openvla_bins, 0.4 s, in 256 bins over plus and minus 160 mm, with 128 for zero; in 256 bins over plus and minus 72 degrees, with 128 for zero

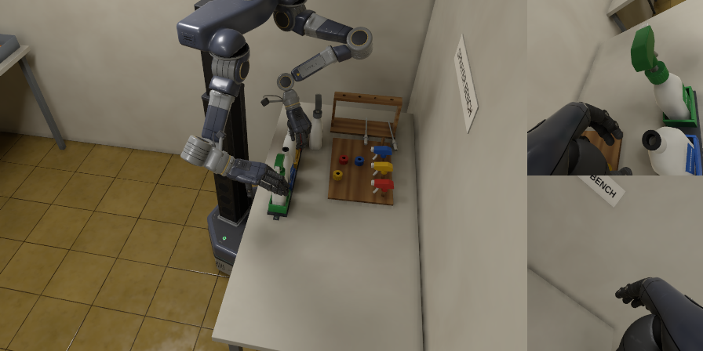R 12 42 1258, 44 68 59, 88 -20 -42, 96, tips 15 -12 123, 21 106 124, 4 106 125, -13 107 122, -28 104 102. L 128 -130 1706, 5 69 72, -42 -64 64, 36, tips 15 -21 124, 24 -72 125, 6 -72 125, -10 -40 62, -22 -40 55. Base. Camera 1331, -3 -71 -71

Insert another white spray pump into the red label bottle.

128 128 128 128 128 128 255 128 128 128 128 128 128 128 128 128 128 128 128 128 128 128 195 113 150 134 113 106 96 128 128 128 128 128 128 128 128 128 128 128 129 128 128 129 128 128 128
